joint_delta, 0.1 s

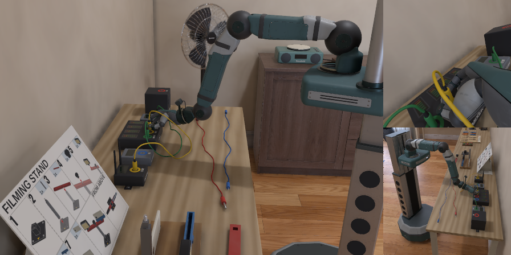R joints -10 79 85 -53 72, 735 150 72, 57 68 -47, 77 -64 1, 1, tips 19 35 105, 18 58 108, 7 45 63. Torso joints 738. Base. Camera -105 1453 698, 41 -83 -38, -90 -44 1

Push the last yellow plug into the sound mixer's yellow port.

R499523479504501499t503523486i506477483m500500500 B500500500
